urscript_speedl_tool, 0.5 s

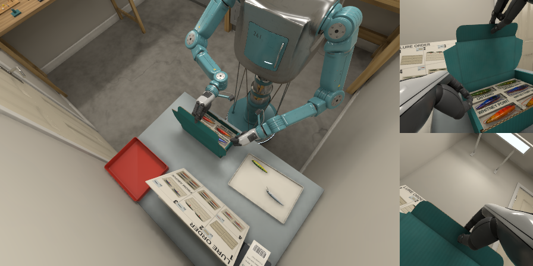R -94 763 399, -44 56 -70, -38 -82 -42, 0, tips 16 38 124, 17 53 125, 7 43 67. L 72 938 368, -58 78 25, 64 24 73, 0, tips 15 -44 119, 19 -53 125, 6 -44 65. Base. Camera 1005, -10 91 40, 99 11 0

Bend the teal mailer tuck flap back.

speedl(in_tool([0.000, -0.042, 0.000, -0.87, 0.01, -0.13]), a=5) # right
rq_move(255) # right
set_thumb([0.000, 0.000, 0.000]) # right
set_index([0.000, 0.000, 0.000]) # right
set_middle([0.000, 0.002, -0.006]) # right
speedl(in_tool([0.000, 0.000, 0.000, 0.00, 0.00, 0.00]), a=5) # left
rq_move(255) # left
set_thumb([0.007, -0.051, -0.017]) # left
set_index([0.008, 0.054, -0.026]) # left
set_middle([0.000, 0.001, -0.011]) # left
set_base([0.000, 0.000, 0.000])
